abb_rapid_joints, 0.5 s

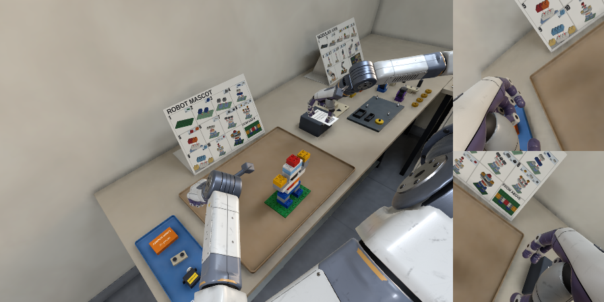R joints 34 66 -55 118 34 -60 56, 502 -297 195, 0 0 -100, 100 0 0, 53, tips 15 13 124, 24 80 126, 7 81 125, -10 40 66, -21 39 60. L joints 21 51 -42 111 24 -64 49, 515 258 144, 1 -1 -100, -100 0 -1, 31, tips 16 -15 107, 16 -78 108, 7 -44 74, -10 -40 66, -21 -39 60. Torso joints 805. Base. Camera 114 481 784, 58 -45 -68, -66 -74 -8
T_ROB_R: MoveAbsJ [33.6,66.0,-54.7,117.6,33.7,-59.6,56.0], vmax, fine, tool0;
T_ROB_R: g_MoveTo 52.5;
T_ROB_R: Set_thumb [15.2,12.9,124.4];
T_ROB_R: Set_index [24.2,80.3,125.8];
T_ROB_R: Set_middle [6.6,80.7,125.2];
T_ROB_R: Set_ring [-9.8,40.3,66.1];
T_ROB_R: Set_little [-21.5,39.2,59.6];
T_ROB_L: MoveAbsJ [20.5,50.6,-41.9,111.2,23.7,-63.6,48.7], vmax, fine, tool0;
T_ROB_L: g_MoveTo 30.7;
T_ROB_L: Set_thumb [15.7,-15.3,107.4];
T_ROB_L: Set_index [15.9,-78.2,107.7];
T_ROB_L: Set_middle [6.5,-43.8,73.7];
T_ROB_L: Set_ring [-9.8,-40.2,66.1];
T_ROB_L: Set_little [-21.0,-39.2,59.7];
Set_torso [805.0];
Set_base [0.0,0.0,0.0];

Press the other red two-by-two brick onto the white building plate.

T_ROB_R: MoveAbsJ [32.9,66.6,-54.7,115.9,33.8,-57.5,55.4], vmax, fine, tool0;
T_ROB_R: g_MoveTo 52.8;
T_ROB_R: Set_thumb [15.2,13.1,124.4];
T_ROB_R: Set_index [24.2,80.4,125.8];
T_ROB_R: Set_middle [6.6,80.8,125.2];
T_ROB_R: Set_ring [-9.8,40.4,66.2];
T_ROB_R: Set_little [-21.3,39.2,59.6];
T_ROB_L: MoveAbsJ [20.6,50.5,-41.9,111.1,23.7,-63.6,48.7], vmax, fine, tool0;
T_ROB_L: g_MoveTo 31.2;
T_ROB_L: Set_thumb [14.9,-14.8,107.4];
T_ROB_L: Set_index [15.9,-78.3,107.7];
T_ROB_L: Set_middle [6.5,-43.5,73.6];
T_ROB_L: Set_ring [-9.8,-40.3,66.3];
T_ROB_L: Set_little [-21.6,-39.4,59.2];
Set_base [0.0,-0.2,0.0];
